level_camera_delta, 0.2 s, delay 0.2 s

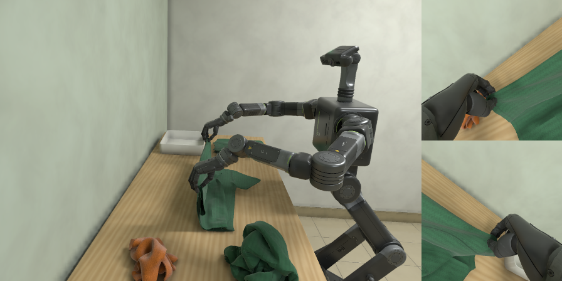R 11 510 1681, -17 98 1, -98 -17 5, 0, tips 15 46 121, 16 60 125, 4 59 126, -13 53 121, -27 54 109. L -16 510 1074, -17 99 1, 98 17 -4, 0, tips 18 -47 121, 24 -61 125, 3 -60 125, -13 -55 122, -27 -56 110. Base. Camera 678, 1 29 96, 100 -5 0

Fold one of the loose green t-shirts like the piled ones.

R469542501500500501501t505528484i503478491m500489495r500500500l500500500 L470542501500500500500t502473484i497521491m501510496r500500500l500500500
